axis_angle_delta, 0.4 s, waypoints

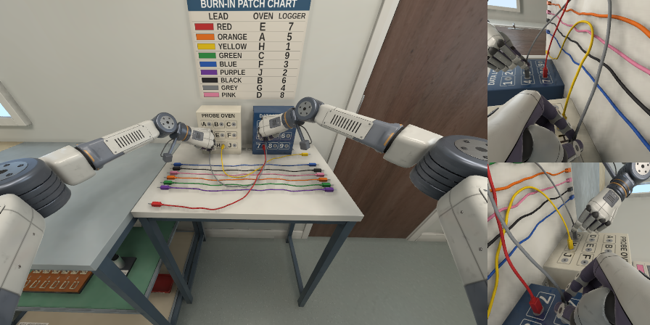R 750 -88 104, 70 6 -71, -8 100 0, 0, tips 19 39 124, 17 57 126, 6 44 67, -10 41 60, -21 40 54. L 754 147 52, 70 -8 -71, 11 99 0, 0, tips 19 -39 124, 16 -56 125, 6 -44 66, -10 -40 59, -21 -40 54. Base. Head 0 34. Camera 134 0 399, 83 0 -56, 0 -100 0

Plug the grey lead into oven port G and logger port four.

right position: 1.5 -0.3 -0.4; rotation: -0.15 -0.26 0.95 0.7; thumb: -0.4 0.2 -0.1; index: 0.0 -0.5 -0.1; middle: 0.0 0.0 0.3; ring: 0.0 0.0 0.3; little: 0.0 -0.1 0.2
left position: 1.5 0.2 -0.2; rotation: 0.00 -0.71 -0.71 0.7; thumb: -0.4 -0.2 -0.1; index: 0.0 0.3 -0.1; middle: 0.0 0.0 0.2; ring: 0.0 -0.2 0.0; little: 0.0 -0.1 0.1
base: 0.0 0.0 0.0
head: -0.1 0.0
